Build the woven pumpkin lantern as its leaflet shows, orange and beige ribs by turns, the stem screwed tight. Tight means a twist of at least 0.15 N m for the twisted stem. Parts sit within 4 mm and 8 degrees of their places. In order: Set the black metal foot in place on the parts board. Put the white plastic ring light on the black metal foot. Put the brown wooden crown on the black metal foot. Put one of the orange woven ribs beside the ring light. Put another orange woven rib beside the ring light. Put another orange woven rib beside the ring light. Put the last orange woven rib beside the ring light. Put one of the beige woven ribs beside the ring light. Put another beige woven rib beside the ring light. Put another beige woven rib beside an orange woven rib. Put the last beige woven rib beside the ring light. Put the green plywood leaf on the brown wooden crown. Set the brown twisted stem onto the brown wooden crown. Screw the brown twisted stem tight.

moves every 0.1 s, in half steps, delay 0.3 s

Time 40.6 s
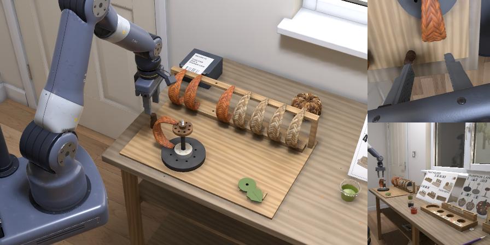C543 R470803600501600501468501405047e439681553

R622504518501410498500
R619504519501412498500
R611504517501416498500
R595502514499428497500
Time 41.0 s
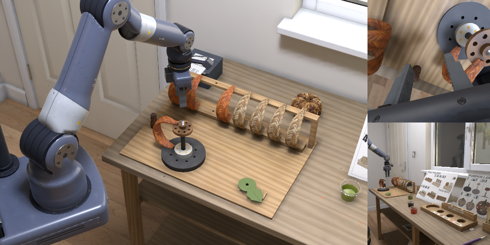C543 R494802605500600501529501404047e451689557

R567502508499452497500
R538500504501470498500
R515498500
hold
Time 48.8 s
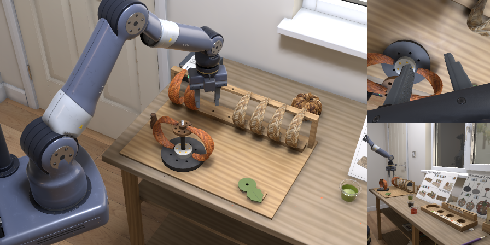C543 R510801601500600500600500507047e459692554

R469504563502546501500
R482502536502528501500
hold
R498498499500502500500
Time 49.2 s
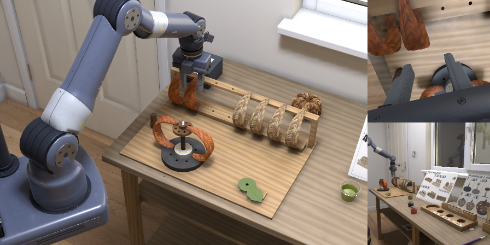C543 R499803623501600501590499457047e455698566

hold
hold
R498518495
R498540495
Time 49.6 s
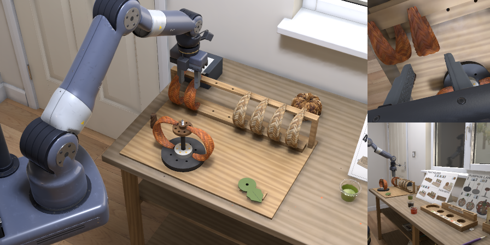C543 R498803626501600500586500449047e454699569

R498558495
R500564496
R500562496
R499552497
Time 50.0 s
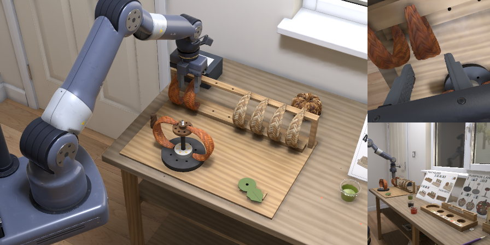C543 R497809626501600500586500450047e455701570

R499538497
R500522500
R499510497
hold
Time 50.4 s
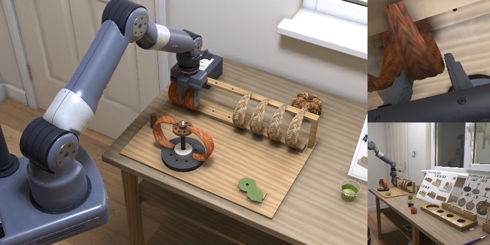C543 R497822625500600500586500450047e458708574

hold
hold
R499498497500500500483
hold
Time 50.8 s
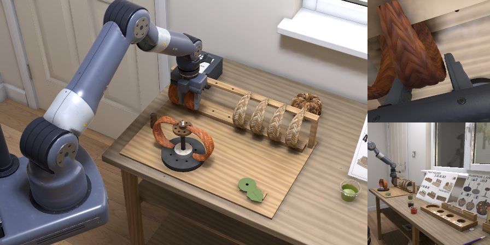C543 R497825625501600500586500450047e459710575

hold
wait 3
R499482497
R498468495
R489470480502506501500
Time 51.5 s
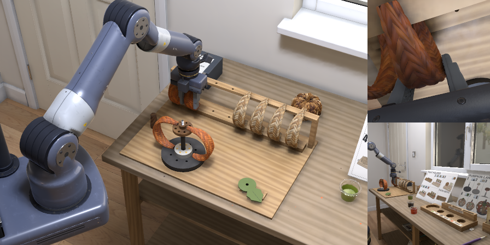C543 R497825625501600500586500450040e459710575

R483480466500516500500
R488488464500542500500
R499492469500568500500
R507494475500588500500
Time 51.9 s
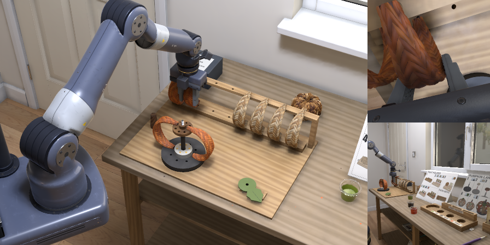C543 R496820624500600501586500448040e457706572

R513494482500598500500
R514496484500600500500
R516498485500602500500
R516498485500604500500
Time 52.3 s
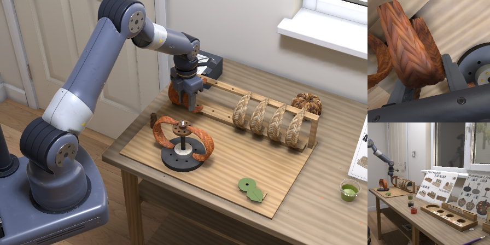C543 R496818617501600500553500415040e457702569

R514496484500602500500
R514496484501602498500
R516496485501604498500
R516496485502602501500
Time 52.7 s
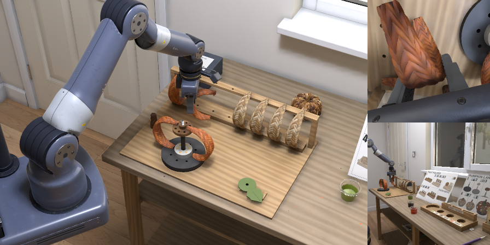C543 R499818614500600500478500402040e459702567

R516496485502602501500
R514496484500602500500
R513496486500600500500
R511496485500594500500
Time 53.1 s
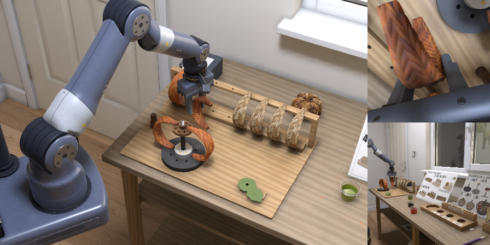C543 R503818612500600500415500447040e460702566

R508498482500584500500
R500502471501564498500
R489506466501538498500
R486512474500518500500
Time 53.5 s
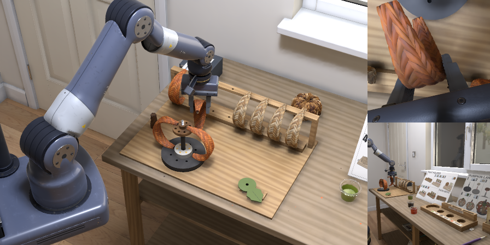C543 R506817609500600500402500519040e462702564

R490516482
R495512491
hold
R498498499500500500500
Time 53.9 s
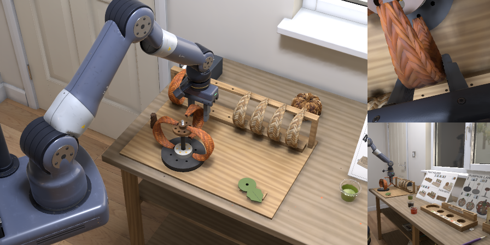C543 R505819603501600501414500550040e462700562

hold
R501498498
R501500498
hold
R499504497
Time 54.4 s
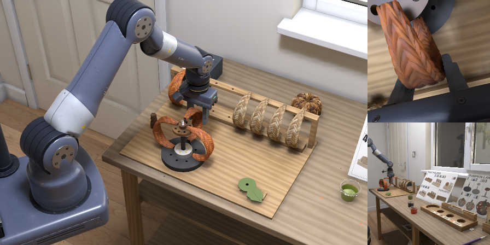C543 R504821602500600500414500551040e462700562

R499508497
R499508497
R501508498
R499510497
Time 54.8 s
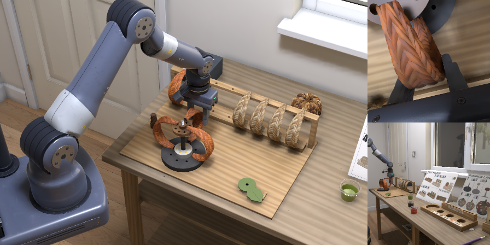C543 R504822602500600500414500551040e463701562

R499510497
hold
R498506499
hold
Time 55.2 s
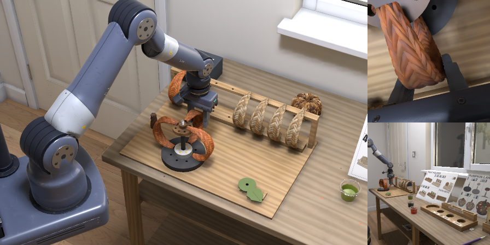C543 R505824602500600500414500551040e464702563

hold
R499498497500498500510
R499498497500500500507
hold
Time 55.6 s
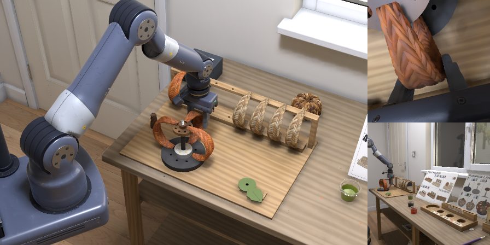C543 R504825602500600500414500551040e464703563

hold
R500494500
R504476506
R510458516500498500500
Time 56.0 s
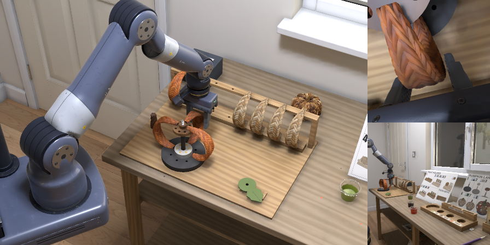C543 R504825602500600500414500551047e464703563

R518452532500490500500
R520458544500478500500
R505466542500454500500
R490474533500426500500
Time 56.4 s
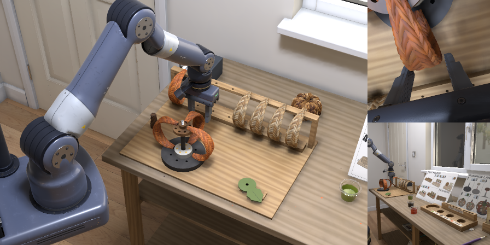C543 R506819605500600500413500549047e463701563

R480478526502410501500
R473480525502404501500
R470480522500400500500
R470478522500400500500
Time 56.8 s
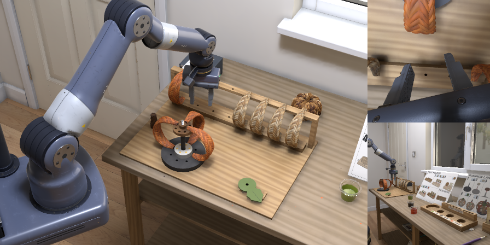C543 R506812614500600500400500508047e461702565

R472478523500400500500
R471480524500398500500
R471480524500398500500
R472480523500402500500
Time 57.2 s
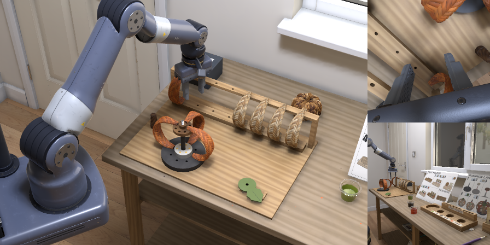C543 R500808619500600500422500438047e457700566

R472478523500400500500
R470478522502398501500
R470480522502400501500
R472482523500400500500
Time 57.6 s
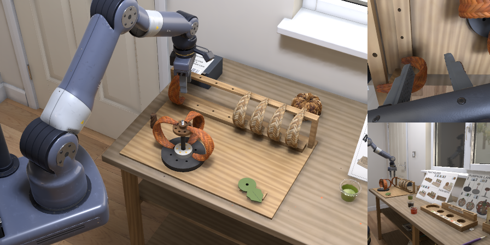C543 R494804625501600500488500401047e452698568

R475488522500406500500
R477496518500416500500
R483512514500438500500
R492524507500464500500
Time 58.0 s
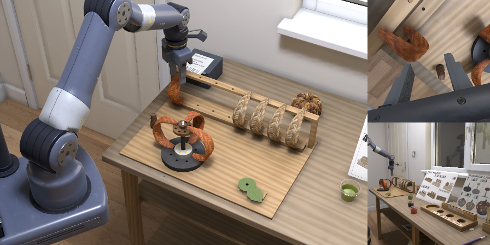C543 R488800630501600501559500420047e449697569

R497518503500484500500
hold
hold
hold
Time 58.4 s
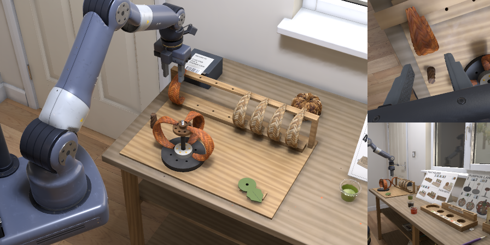C543 R485803633501600500586500449047e447698572

R500518496
R499540493
R498558495
R499562497
R499562497
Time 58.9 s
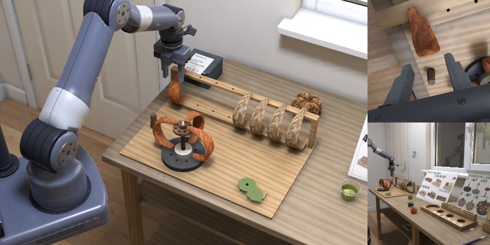C543 R485805633501600501587500450047e448699573

R499554497
R499538497
R499522497
R499510497
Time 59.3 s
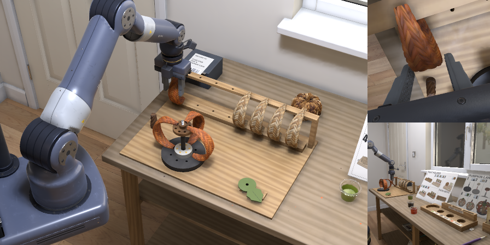C543 R485818633501600500586500450047e450706577

hold
hold
R498498499502500501483
hold
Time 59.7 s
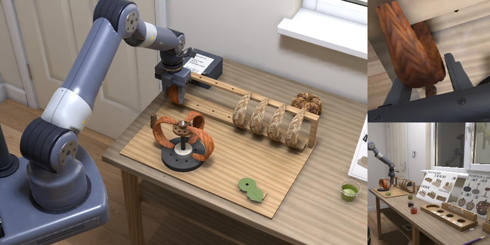C543 R485825633501600500586500450047e452709579

hold
hold
hold
hold
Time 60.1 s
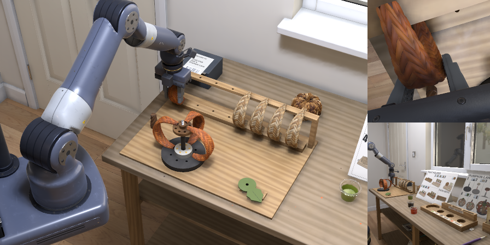C543 R484825633500600501586500450040e452709579

R500480496
R499460493
R488444477
R476436461
R450440446
R425448438
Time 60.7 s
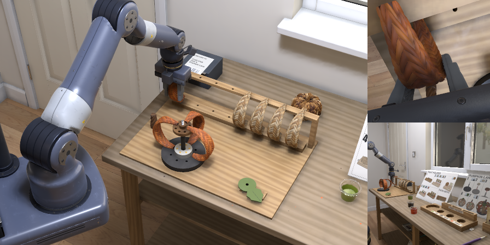C543 R484821633500600501586500450040e451707577

R408458432
R402468430
R406480420
R419492408497502501500
